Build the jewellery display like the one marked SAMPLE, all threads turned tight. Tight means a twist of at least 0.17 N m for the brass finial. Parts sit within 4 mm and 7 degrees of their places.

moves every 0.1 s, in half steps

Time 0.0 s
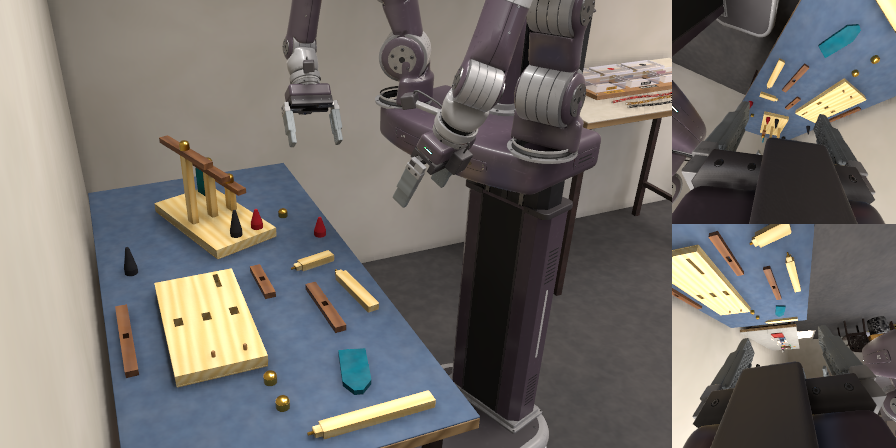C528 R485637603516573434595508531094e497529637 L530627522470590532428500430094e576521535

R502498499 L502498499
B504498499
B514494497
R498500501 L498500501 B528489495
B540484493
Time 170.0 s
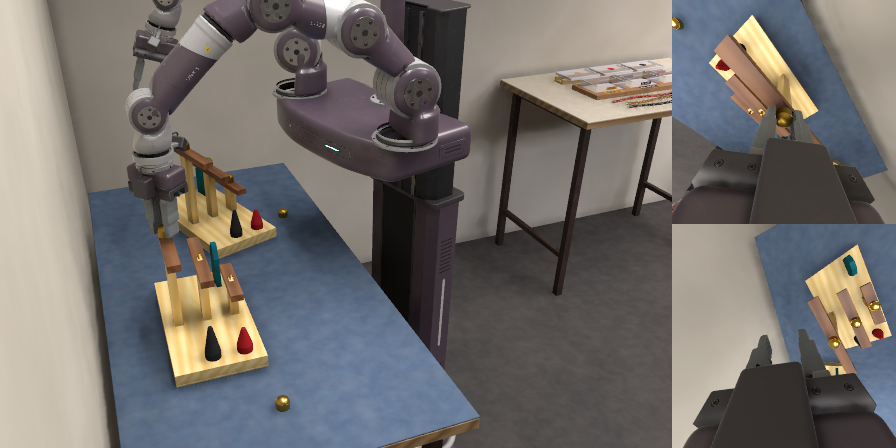C528 R385621646466594500591533526040e456519646 L415649530499600501418499558024e468551547

L502498499499620503500
L502498499501620502500
L503498501500620500500
L503498501498620501500
L503498501498622501500
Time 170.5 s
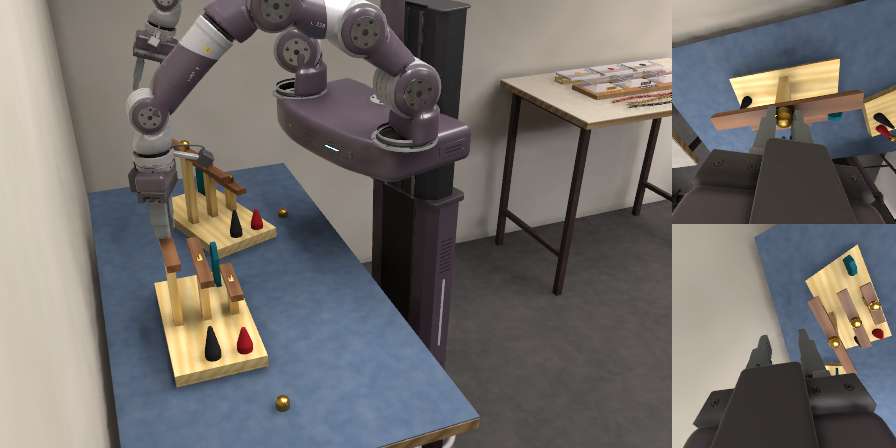C528 R385621646466594500591533526040e456519646 L415649530499600501514499599024e468551547

L502498499498620501500
L502498499498620501500
L502498499498620501500
L502498499498620501500
L502498499498622501500
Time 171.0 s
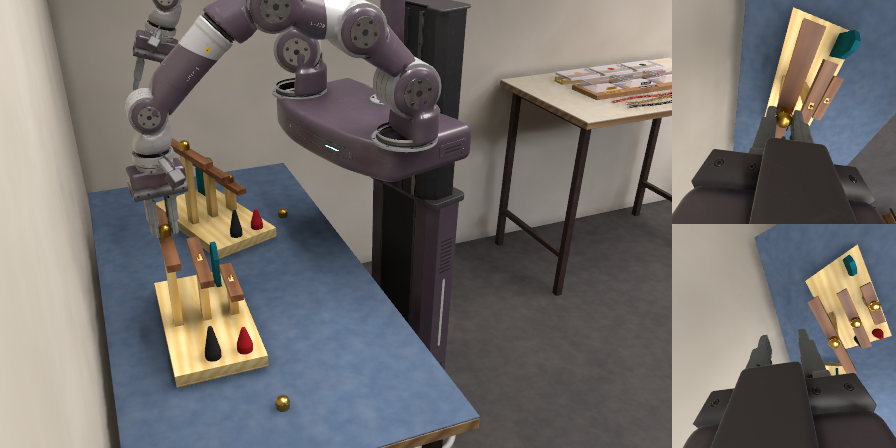C528 R385621646466594500591533526040e456519646 L415649530499600501595501532024e468551547

L502498499499622503500
L502498499499620503500
L502498499499620503500
L502498499499612503500
L503498501499572503500
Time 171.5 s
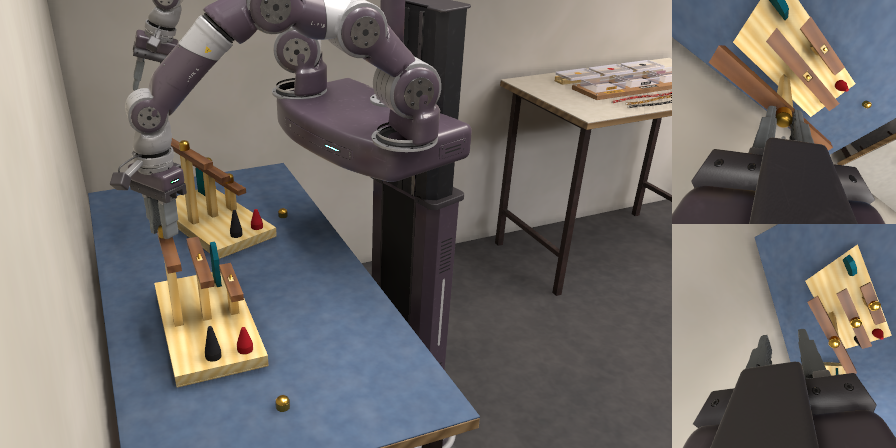C528 R385621646466594500591533526040e456519646 L415649530499600501576501435024e468551547

hold
L503498501500504500500
hold
hold
L502498499501452502510
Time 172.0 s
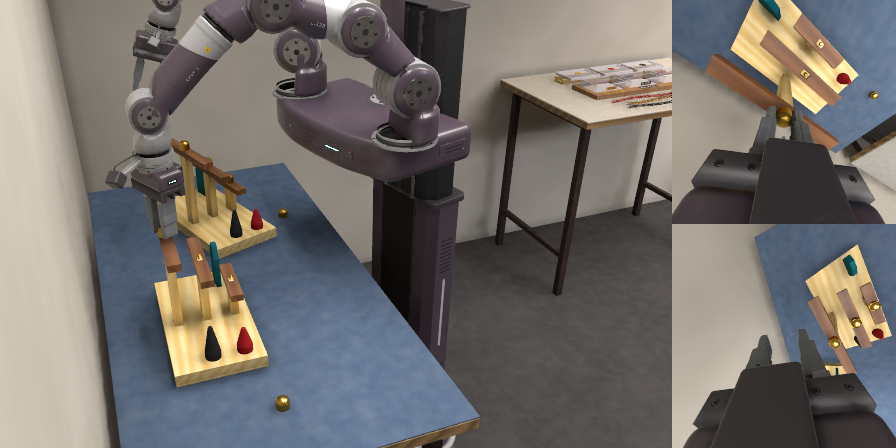C528 R385621646466594500591533526040e456519646 L415649530499600501575501434024e468551548

L502498499501404502500
L503498501500382500500
L503498501502380499500
L502498499502380499500
L502498499500378500500
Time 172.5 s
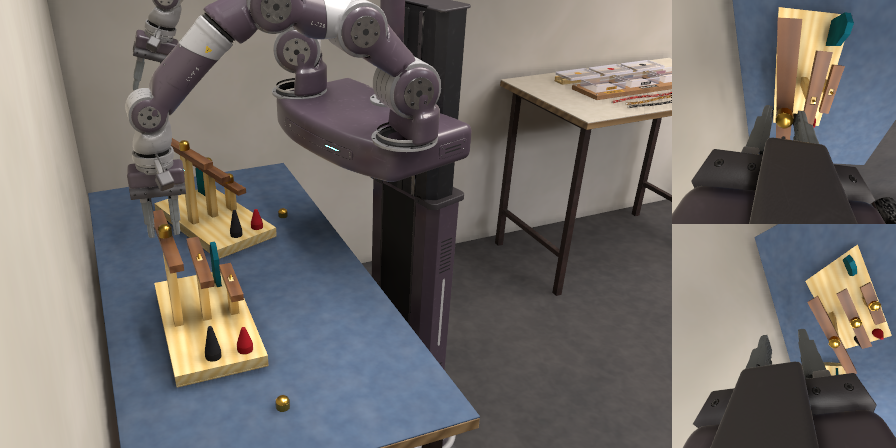C528 R385621646466594500591533526040e456519646 L415649530499600501594501533034e469551547

L504498500500380500500
L504498500502380499500
L503500501502380499500
L502500499500380500500
L502498499500380500500
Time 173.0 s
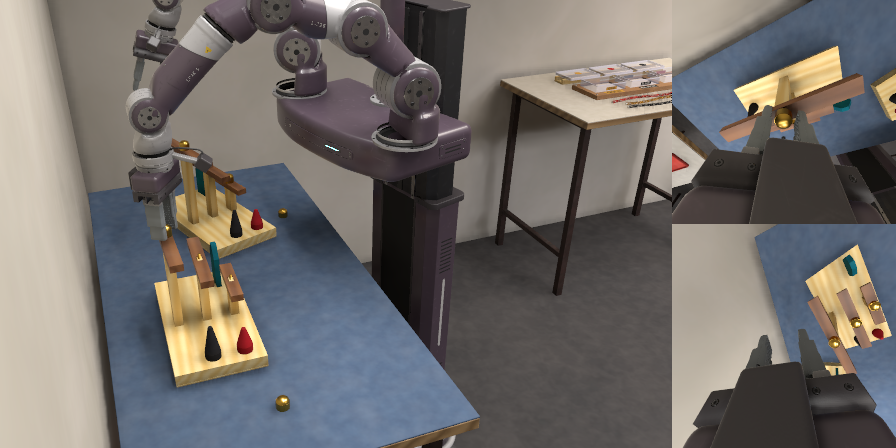C528 R385621646466594500591533526040e456519646 L415650530499600500513500599034e468551548

L503498501500380500500
L503498501502380499500
L503498501503380501500
L502498499501380502500
Re500502500 L504498498500380500500e495494498
